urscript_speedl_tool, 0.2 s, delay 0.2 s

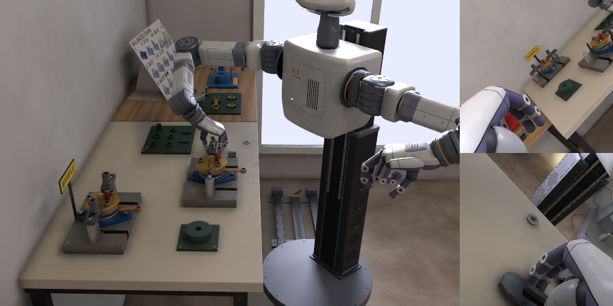R -65 827 1534, 0 100 -1, 98 0 19, 21, tips 15 26 125, 24 62 125, 6 62 125, -10 40 62, -21 39 57. L 314 562 868, -29 95 11, 89 31 -32, 38, tips 15 -20 124, 24 -73 125, 6 -73 125, -10 -40 66, -22 -39 59. Camera 842, -1 48 88, 100 1 0

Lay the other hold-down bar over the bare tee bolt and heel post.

speedl(in_tool([-0.001, 0.002, -0.012, 0.00, 0.00, 0.00]), a=5) # right
rq_move(239) # right
set_thumb([0.000, 0.000, 0.000]) # right
set_index([0.000, 0.000, 0.000]) # right
set_middle([0.000, 0.000, 0.000]) # right
set_ring([0.000, 0.002, -0.006]) # right
set_little([-0.002, -0.001, -0.007]) # right
speedl(in_tool([0.000, 0.000, 0.000, 0.00, 0.00, 0.00]), a=5) # left
rq_move(154) # left
set_thumb([0.000, 0.000, 0.000]) # left
set_index([0.000, 0.000, 0.000]) # left
set_middle([0.000, 0.000, 0.000]) # left
set_ring([0.000, 0.000, 0.000]) # left
set_little([0.000, 0.000, 0.000]) # left
